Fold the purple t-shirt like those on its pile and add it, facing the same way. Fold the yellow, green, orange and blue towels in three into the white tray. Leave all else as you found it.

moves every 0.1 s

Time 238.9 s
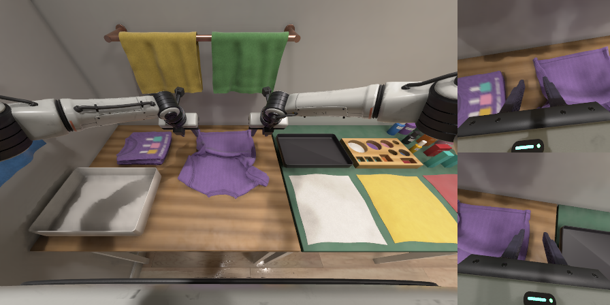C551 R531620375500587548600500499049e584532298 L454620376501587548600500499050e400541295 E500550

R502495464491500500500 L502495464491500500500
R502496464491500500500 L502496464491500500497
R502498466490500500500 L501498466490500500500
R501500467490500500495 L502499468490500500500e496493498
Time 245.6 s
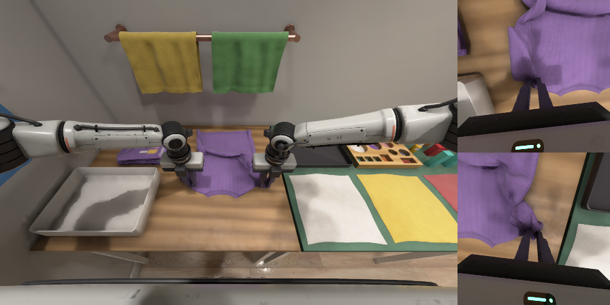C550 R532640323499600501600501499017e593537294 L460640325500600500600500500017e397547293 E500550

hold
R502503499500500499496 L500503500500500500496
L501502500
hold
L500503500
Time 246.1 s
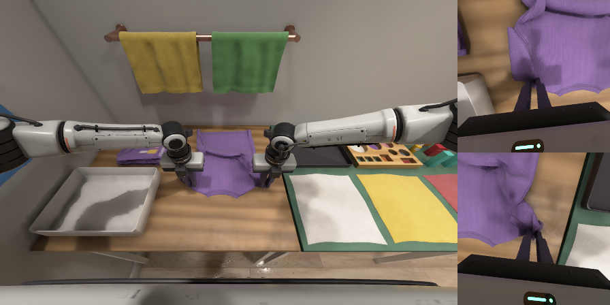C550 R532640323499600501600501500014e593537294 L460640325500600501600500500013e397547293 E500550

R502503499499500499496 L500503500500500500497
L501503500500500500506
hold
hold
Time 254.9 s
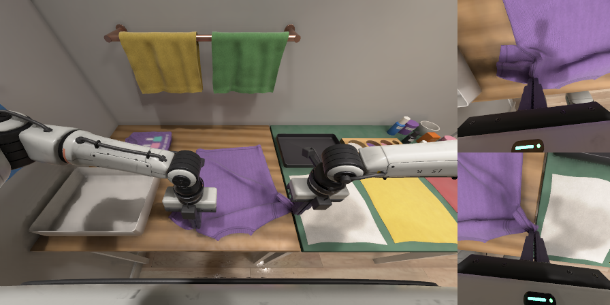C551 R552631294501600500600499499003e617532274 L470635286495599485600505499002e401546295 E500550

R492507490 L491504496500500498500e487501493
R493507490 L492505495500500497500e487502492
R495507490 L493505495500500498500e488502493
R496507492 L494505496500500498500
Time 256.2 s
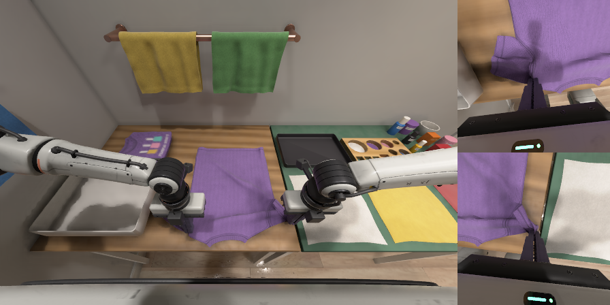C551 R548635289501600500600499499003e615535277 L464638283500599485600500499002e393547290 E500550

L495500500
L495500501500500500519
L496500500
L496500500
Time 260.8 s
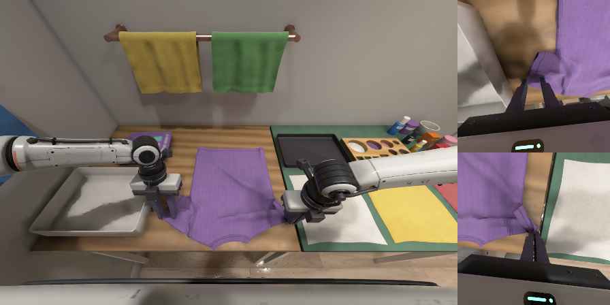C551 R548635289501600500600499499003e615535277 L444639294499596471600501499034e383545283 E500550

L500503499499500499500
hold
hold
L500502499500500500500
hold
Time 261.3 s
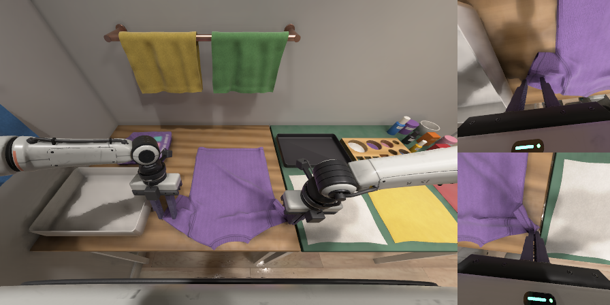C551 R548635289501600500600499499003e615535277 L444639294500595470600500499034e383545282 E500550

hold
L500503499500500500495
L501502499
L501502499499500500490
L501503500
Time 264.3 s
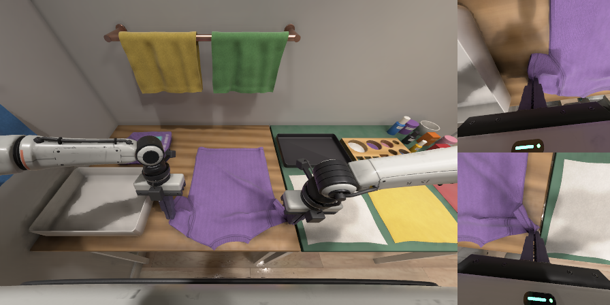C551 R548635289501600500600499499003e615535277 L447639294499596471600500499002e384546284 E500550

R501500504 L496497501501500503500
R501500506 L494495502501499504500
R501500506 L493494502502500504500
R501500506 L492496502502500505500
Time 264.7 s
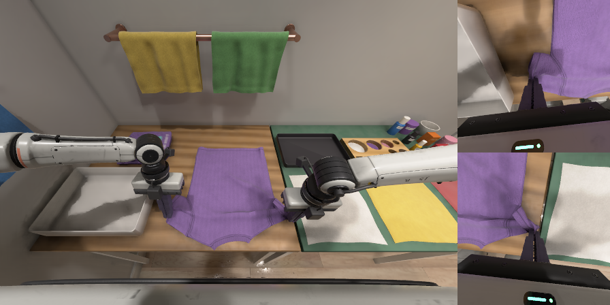C551 R549635291501600500600499499003e615534277 L444637294495596473600505499002e384544284 E500550

R502500507 L492497502502500506500
R502501507 L492498503503500507500
R502501507 L491498503503501507500
R502502507 L491499502502501507500
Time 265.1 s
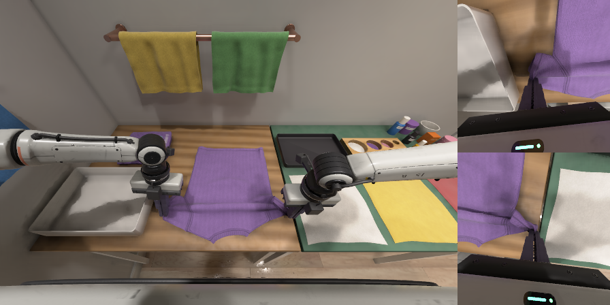C551 R550635294500600500600500499003e614534277 L441636296485596477599515499002e386543286 E500550

R502502506 L493500502502500506500
L496500502502500504500
R501500501 L498500501
hold
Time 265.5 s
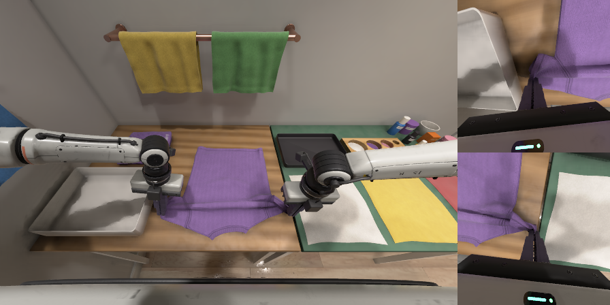C551 R550636295500600500600500499003e614535277 L439636296480596479598521499002e387543287 E500550

hold
hold
R500501497 L501501498
R499501494 L501501496499500500500
R498502493 L502502495
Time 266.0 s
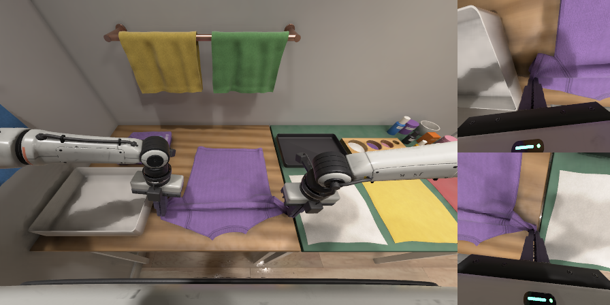C551 R550636294500600500600500499003e615535277 L439636295480596479598520499002e387543287 E500550

R498502492 L502502494499499499500
R498501490 L502501493
R498501490e499499501 L502501493499500499500
R498502490498500500500 L502501492
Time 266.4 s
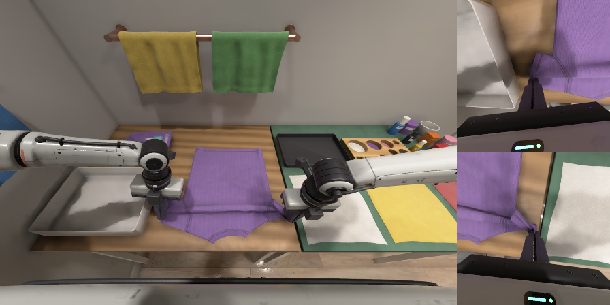C551 R549637290501600500600499499003e614536277 L440637293481596477598519499002e387544286 E500550

R498501490496500500500 L501501492498500499500
R498501490495500500500 L501501492
R498501491495500500500 L501501491499499500500
R499501491495500500500 L501501491499499500500
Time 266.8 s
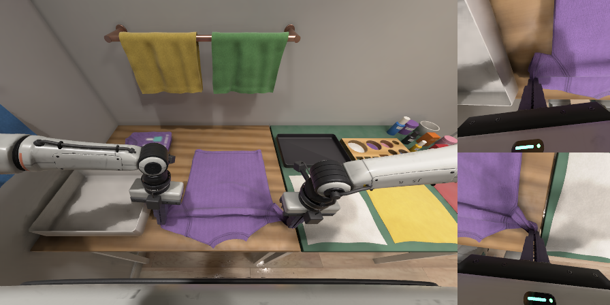C551 R548638286501600493600499499003e614536278 L441638289482595475598518499002e386544285 E500550

R499500491495500500500 L501501492
R499500492496500500500 L500500492499500499500
R500500493497500500500 L500500493
R500500496498500500500 L500500496499500500500
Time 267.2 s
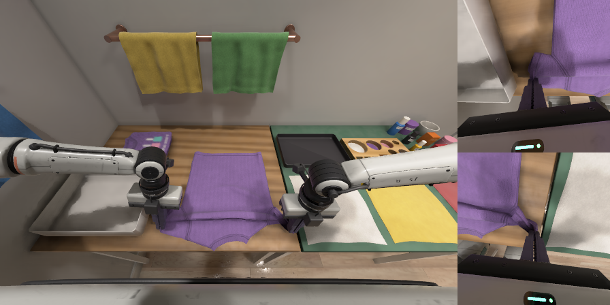C551 R548638282500599487600499499003e613536278 L441638286484595474599517499002e385545284 E500550

hold
hold
R501500500500500500510 L499500500500500500510
R502500500500500500521 L498500500500500500522
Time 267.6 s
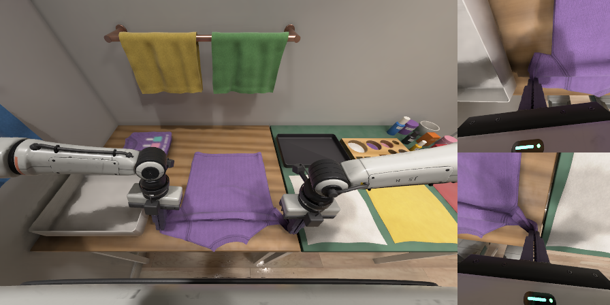C551 R548638282500599486600500499003e613537278 L441638285483595474599517499002e385545284 E500550

R503500500 L498500500
R502499500500500500533 L498499500500500500534
R502499500 L497499500
R502499500 L498499500
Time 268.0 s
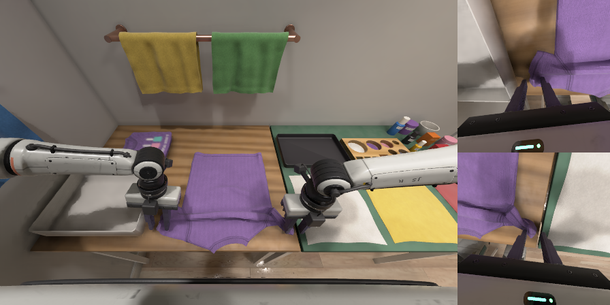C551 R549637282500599486600500499036e614536277 L440637285483595474599517499036e384545284 E500550

L499499500
hold
hold
hold
R500489501 L501491500502500500500
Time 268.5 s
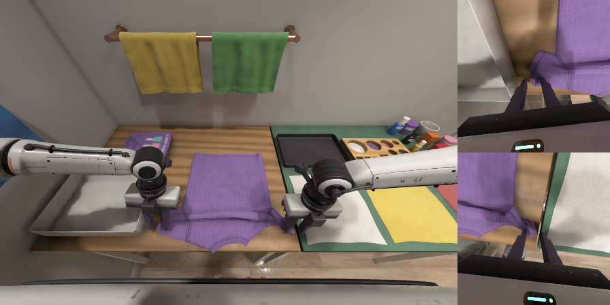C551 R549637282500599486600500499036e614536277 L439637285483595474599517499036e384545283 E500550

R500478503500500500503 L502481500504501500503
R500475504e503485496 L503478500504501500500e497487499
R500478506500500500509 L505481500504501500509e498488500
R500485508 L506486500504501499500e499490500
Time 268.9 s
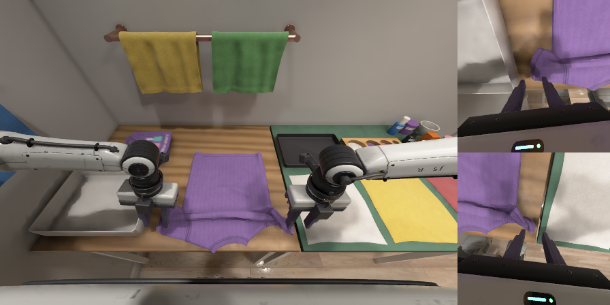C551 R549627284500599487600500499045e616530275 L441628285483597480599517499045e382540283 E500550

R498491511499500501511 L508490500504500497511e500494499
R495495517 L512493500504500496500e499498499
R493496522499500501512 L516495499504500495512
R490497526499500502500 L521496499504500494500
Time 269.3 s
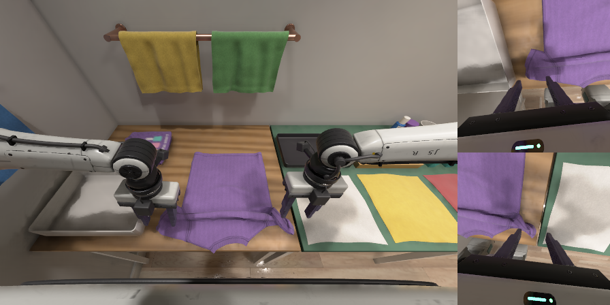C551 R547624291499599485600501499068e614529277 L446624285489599487599511500068e382537283 E500550

R486498530499500502512 L524496498504500494512
R483498532499500502500 L527497498504500494500
R481498533500500502512 L529498498504501493512
R480499531500500502500 L529498499504501493500
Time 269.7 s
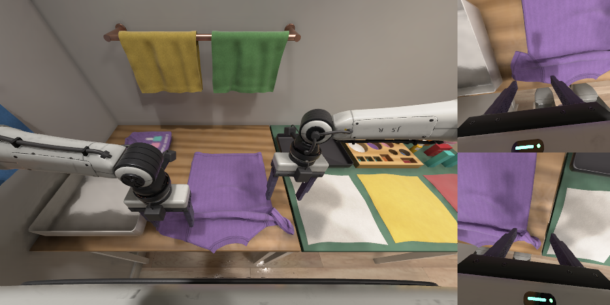C551 R540623305496599484600504499092e606530285 L458623284498600493600502500092e386539286 E500550

R479499528500500502509 L529498498504500494509
R479500523500500501500e477501516 L528499498505500495500
R478501516500500500505e478499514 L527500499505500496505
R475502512e476502514 L526502499504500498500
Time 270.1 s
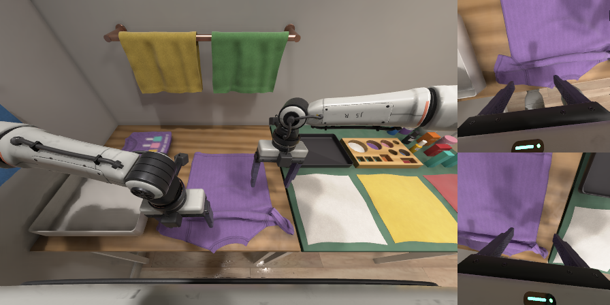C551 R531623315495598482600505500106e596531292 L470623283506600500600494499106e393541291 E500550

R472504511500501499505e471502515 L526504499504500501505
R470506510500500498500e467503515 L526506500504500502500
R469508507501500498504e468507513 L525508500504500501504
R469510506501500498500 L523509500504500501500
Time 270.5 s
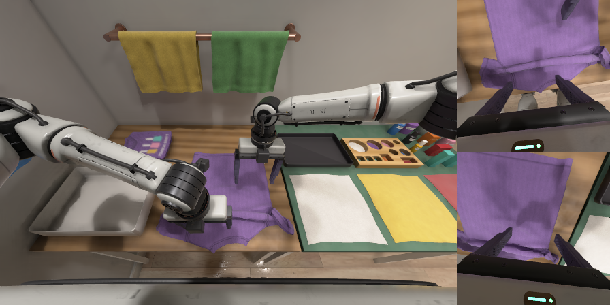C551 R517625319497598482600503499115e582532299 L482625283504600506600496499115e408543299 E500550

R471511506501500499504 L521510499504500502504
R475512504500500499500 L516511499504500502500
R479511503501500499500 L512512500504500501500
R483513501501500499500 L508514500
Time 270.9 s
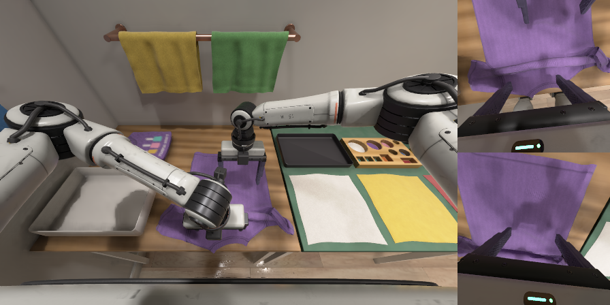C551 R506631321500598482600500499119e569537302 L490630283501599512600499499119e421547302 E500550

R487515500 L506515500501500500500
R490519500 L504517500
R493519501 L503518500
R496511500 L501511500
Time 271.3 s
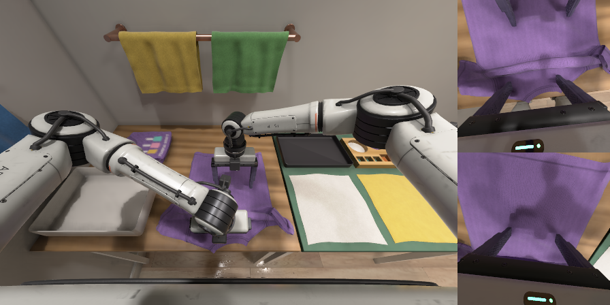C551 R501638321500598482600499499119e563542303 L492638283501599513600500499119e424552301 E500550

R498503500
L500500500
hold
hold
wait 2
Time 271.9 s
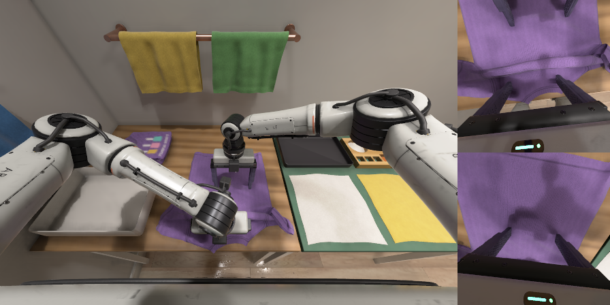C551 R501639322500599483600500499119e563543303 L492639283501599513600499499119e424553301 E500550

hold
R500501500 L500501500
R500502500
L500501500
L500501500
R500502500 L500502500
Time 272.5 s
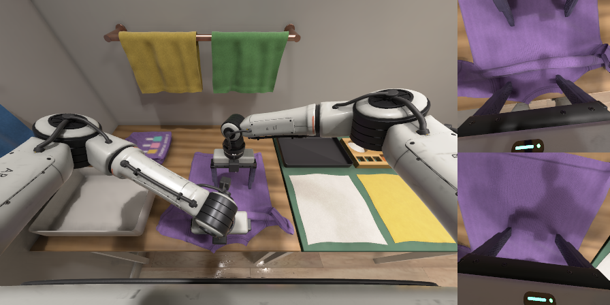C551 R501639322500599483600500499119e562543303 L492639283501599513600499499119e424553301 E500550

hold
hold
R500503499 L500501501
L500502501
R501502500
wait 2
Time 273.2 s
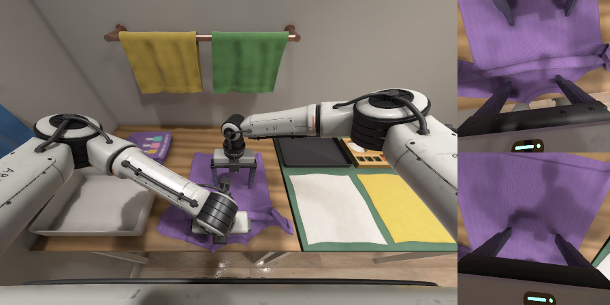C550 R501639322500599483600500499119e563543303 L492639283500599513600500499119e424553301 E500550

R500502503
R500502506501500499500
R500502508
R501502509501500500500
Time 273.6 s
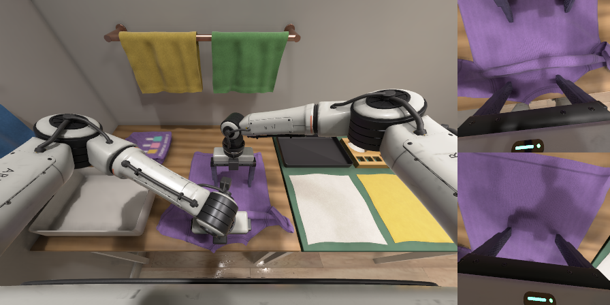C550 R501639324500599484600500499119e562543303 L492639283500599513600500499119e424553301 E500550

R501502510501500500500
R501502511502501499500
R500502511
R501502512502500500500
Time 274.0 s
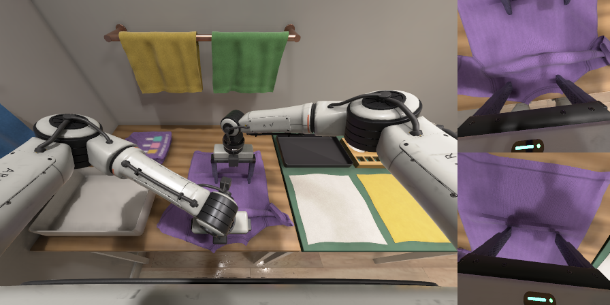C550 R501640329500599486600500499119e560543303 L492639283500599513600500499119e424553301 E500550

R501502512502500500500
R501502512502500499500
R500502512502500499500
R501502512502500500500
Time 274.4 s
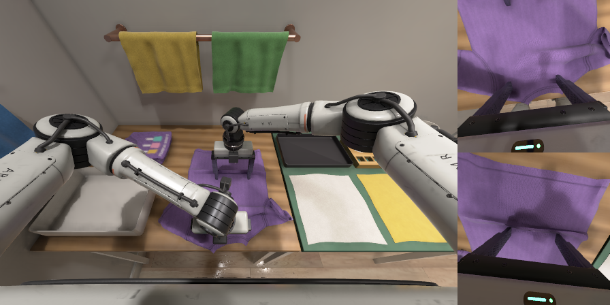C550 R501640333500599488600500499119e559544303 L492639283500599513600500499119e424553301 E500550

R501502512502500500500
R501501512502501499500
R500501511502501499500
R501502510502500500500
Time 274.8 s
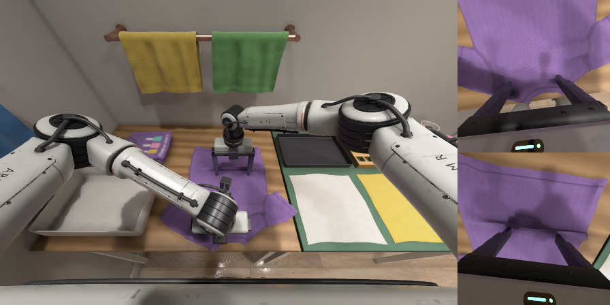C550 R501640338500600491600500499119e557544303 L492639283500599513600500499119e424553301 E500550

R501501510502500500500
R501501509
R500501505
hold
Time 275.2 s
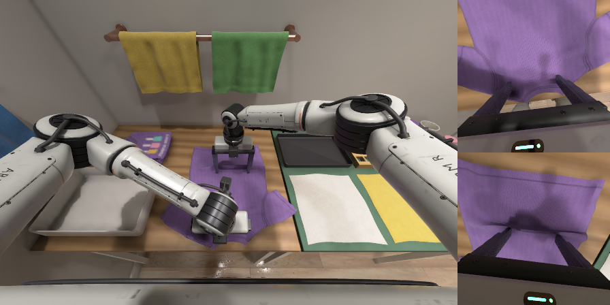C550 R501640340500600492600500499119e556545303 L492639283501599513600500499119e424553301 E500550

hold
R500501507503500500500
R500501513506500500500
R501500516507501500500
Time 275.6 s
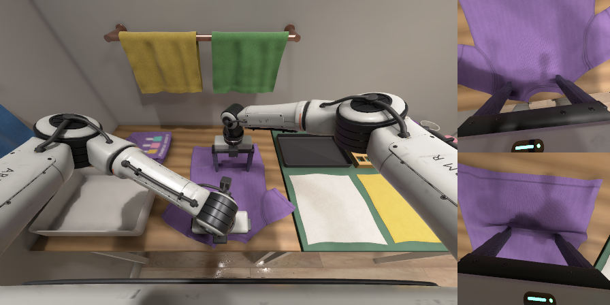C550 R501640343500600497600500500119e556544303 L492639283501599513600500499119e424553301 E500550

R501500518508501499500
R501500519508501499500
R501500519509500500500
R501500520509500500500
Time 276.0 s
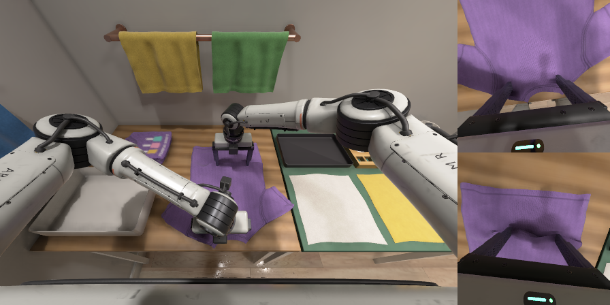C551 R501639351500600509600500499119e556543303 L492639283501599513600500499119e424553301 E500550

R500500520509501500500
R500501520509500500500
R500501520509500500500
R500500520508500500500
